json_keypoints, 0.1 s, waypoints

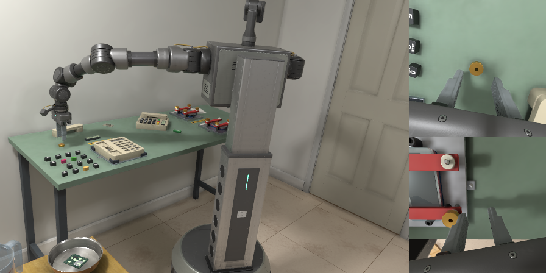R 463 -137 69, 1 0 -100, 69 -72 0, 33. L 176 829 55, 0 0 -100, 88 47 0, 46. Base. Camera -1465 613 692, 90 -27 -35, -25 -96 10
{"right": {"points": [462.0, -136.8, 189.1, 444.5, -117.4, 69.0, 481.3, -155.6, 69.2]}, "left": {"points": [176.2, 828.9, 175.0, 205.2, 844.8, 55.1, 147.0, 813.8, 55.0]}, "base": [0.0, 0.0, 0.000]}

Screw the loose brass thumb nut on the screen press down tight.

{"right": {"points": [447.5, -141.9, 189.2, 428.5, -122.6, 69.2, 466.6, -160.6, 69.2]}, "left": {"points": [175.8, 830.7, 174.9, 204.9, 846.4, 54.9, 146.7, 815.4, 54.9]}, "base": [0.1, 0.0, 0.000]}
